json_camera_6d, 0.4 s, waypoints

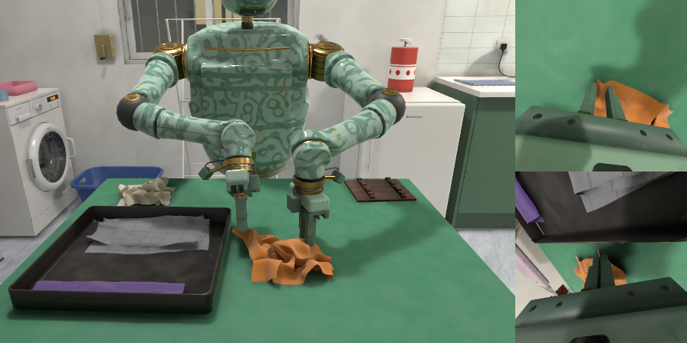R -34 124 886, 7 98 -20, 8 19 98, 2. L 112 153 908, 1 94 35, 32 33 -89, 18. Base. Camera 479, -1 -93 -36
{"right": {"position": [-0.034, 0.124, 0.886], "rotation": [-0.995, 0.083, 0.062, 0.077, 0.193, 0.978], "gripper": 0.002}, "left": {"position": [0.112, 0.153, 0.908], "rotation": [0.948, -0.121, 0.296, 0.319, 0.331, -0.888], "gripper": 0.018}, "base": [0.000, 0.000, 0.000]}

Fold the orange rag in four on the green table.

{"right": {"position": [-0.034, 0.124, 0.886], "rotation": [-0.995, 0.083, 0.062, 0.077, 0.192, 0.978], "gripper": 0.001}, "left": {"position": [0.111, 0.153, 0.914], "rotation": [0.948, -0.121, 0.295, 0.319, 0.332, -0.888], "gripper": 0.013}, "base": [0.000, 0.000, 0.000]}
